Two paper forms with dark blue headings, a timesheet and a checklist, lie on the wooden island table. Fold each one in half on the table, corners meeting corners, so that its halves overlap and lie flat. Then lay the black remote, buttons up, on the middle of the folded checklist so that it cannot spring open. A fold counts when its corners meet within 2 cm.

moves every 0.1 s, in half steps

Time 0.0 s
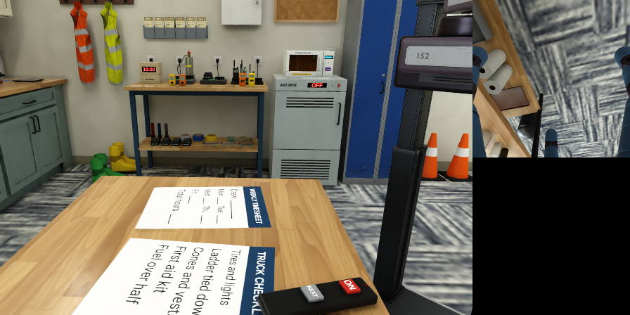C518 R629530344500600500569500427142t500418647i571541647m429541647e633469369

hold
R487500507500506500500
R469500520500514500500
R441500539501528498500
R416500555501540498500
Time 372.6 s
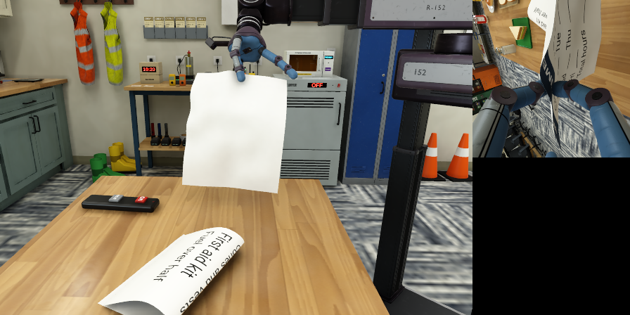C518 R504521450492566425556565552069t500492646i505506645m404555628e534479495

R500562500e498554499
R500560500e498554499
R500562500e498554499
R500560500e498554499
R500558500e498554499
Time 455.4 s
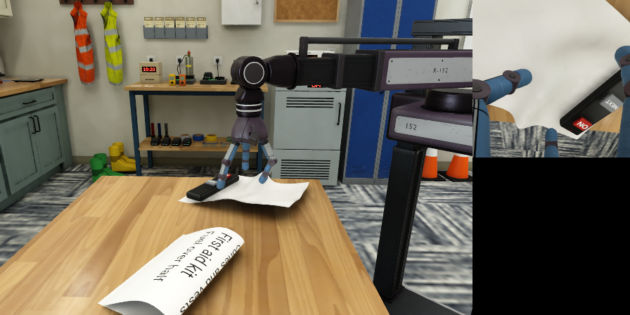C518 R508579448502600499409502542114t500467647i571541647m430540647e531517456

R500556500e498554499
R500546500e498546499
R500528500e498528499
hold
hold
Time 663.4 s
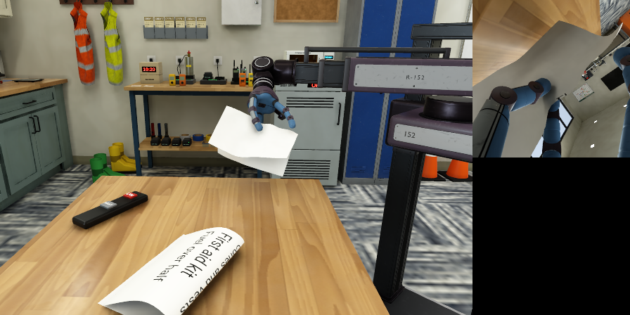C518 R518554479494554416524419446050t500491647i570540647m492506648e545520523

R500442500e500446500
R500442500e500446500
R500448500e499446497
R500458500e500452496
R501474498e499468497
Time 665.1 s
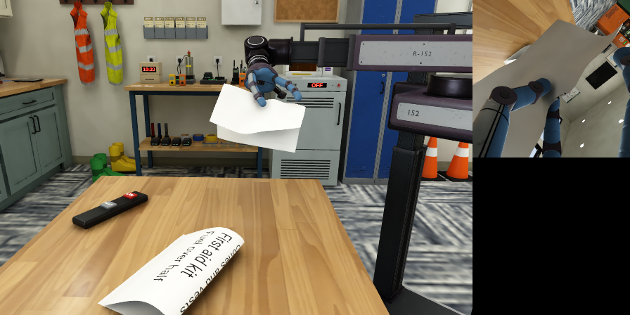C518 R518535462507547412524414455050t500491647i570540647m492506648e539506512

R502470420484486492500
R502468420484486492500
R502466420484486492500
R501466421484486492500
R501466421484488492500
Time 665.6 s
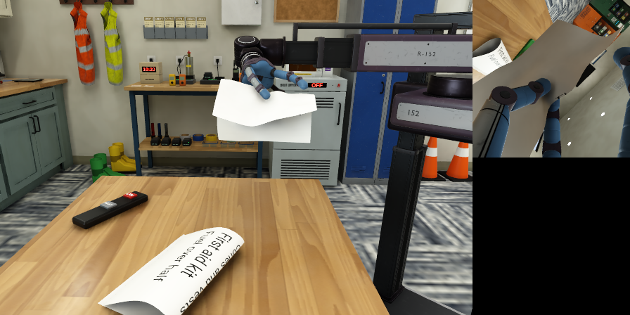C518 R518528444519536409522408469050t500491647i570540647m492506648e532506500

R501464421484488492500
R501462421481488492500
R501462421481488492500
R501464426483490493500
R500468436486492493500
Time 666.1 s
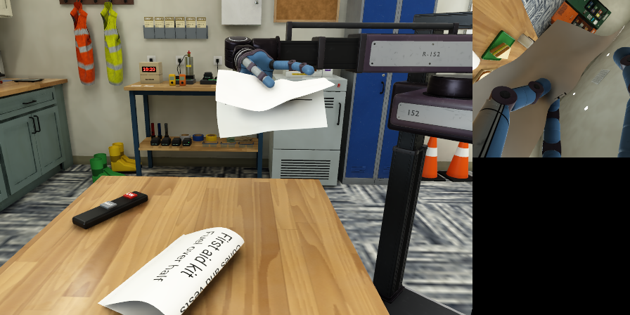C518 R518520426529522407519403483050t500491647i570540647m492506648e526506486

R501474451489494494500
R502484471493496496500
hold
hold
hold
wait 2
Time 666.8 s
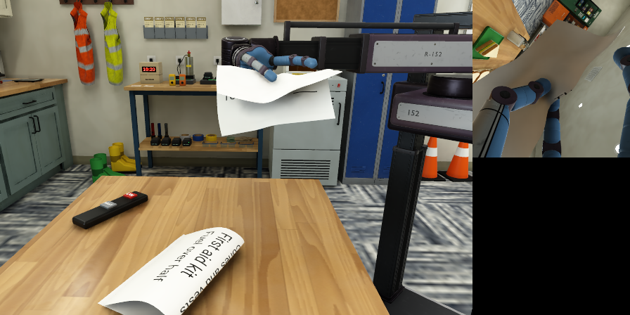C518 R519517421532518407517402487050t500491647i570540647m492506648e524506481

R500508500e500508500
R500520500e500520500
R500538500e500536500
R500552500e500548500
R500566500e501554498
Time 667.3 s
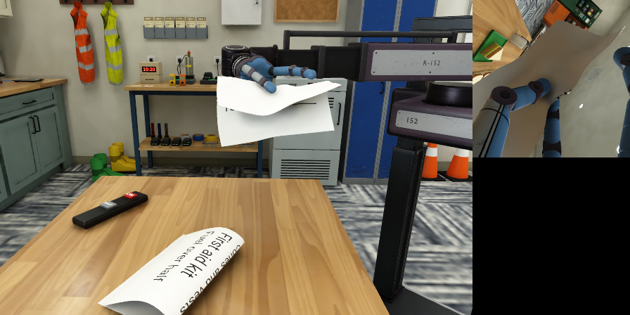C518 R519524421532518407517402487050t500491647i570540647m492506648e524512481

R500568500e501554498
R498564499e501554498
R500560500e500554500
R500560500e500554500
R500560500e502554501
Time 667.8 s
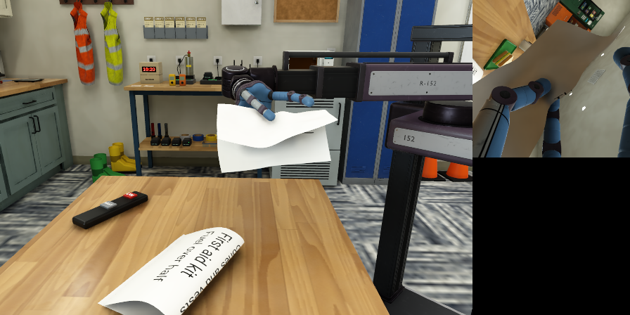C518 R519538421532519407517403486050t500491647i570540647m492506648e524524480

R500560500e500554500
R500560500e500554500
R500558500e500554500
R500554500e500554500
R500544500e499550502
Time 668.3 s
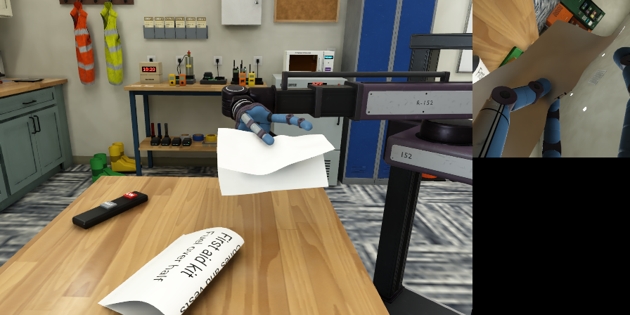C518 R519550421532519407517403486050t500491647i570540647m492506648e524537480

R500528500e500534500
hold
hold
hold
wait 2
R500504500
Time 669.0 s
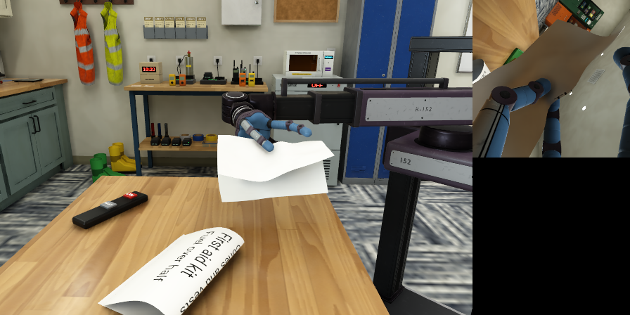C518 R519552421532518407517402487050t500491647i570540647m492506648e524541481

R500518500e500518500
R500534500e500534500
R500542500e500542500
R500536500e500538500
R500522500
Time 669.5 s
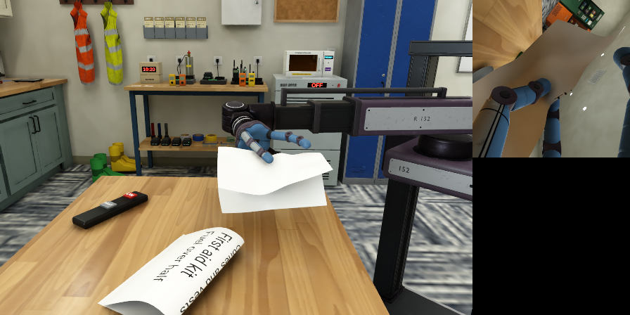C518 R519559421532518407517402487050t500491647i570540647m492506648e524547481

R500508500
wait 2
R500502500
R500508500504500500500
R500516504509500500500
R500522513512500499500
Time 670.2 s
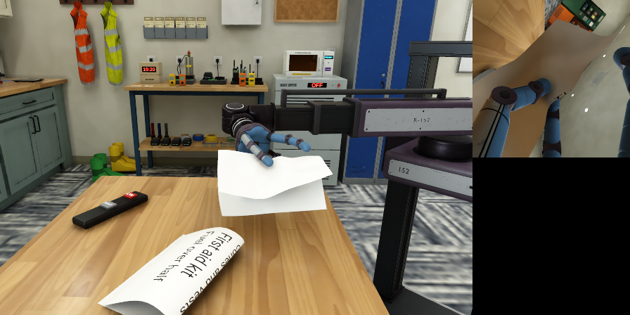C518 R519560421532520407517403485050t500491647i570540647m492506648e524548481

R500524525513502500500
R502522535512502499500
R501520541509500500500
R502518544509500500500
R500518543510500498500
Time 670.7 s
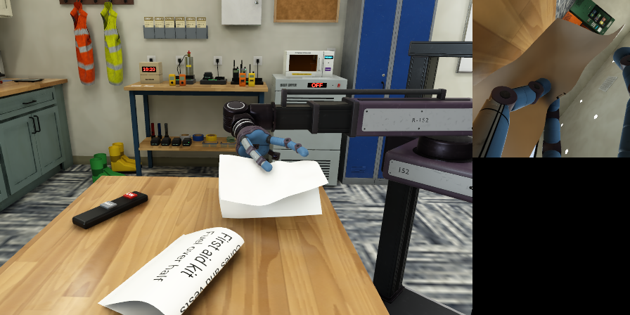C518 R519565429531527409517404477050t500491647i570540647m492506648e525549486

R503518542513500498500
R503520542514500496500
R501522541514498496500
R502526539516498495500
R501528537519498494500
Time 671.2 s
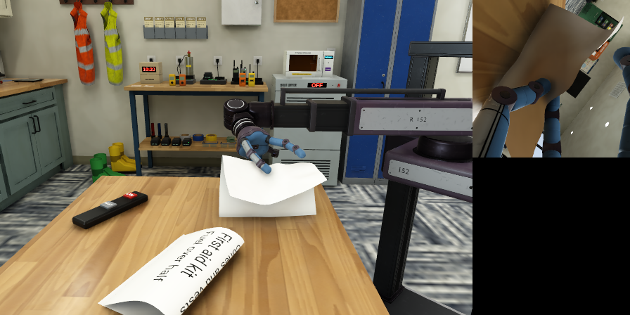C518 R519570438533535412514406468050t500491647i570540647m492506648e524549492

R502528535520500492500
R500530534522500493500
R499534531521500495500
R500532525520498497500
R500524518515498497500
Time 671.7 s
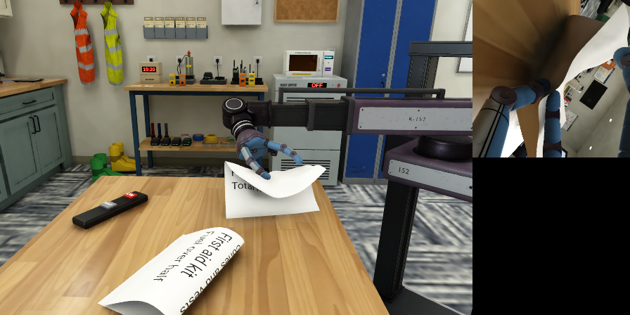C518 R520577446535547419510412454050t500490647i570540647m493506647e524548495

R500514509
hold
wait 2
R500500500
R500496500
R500488500e500486500
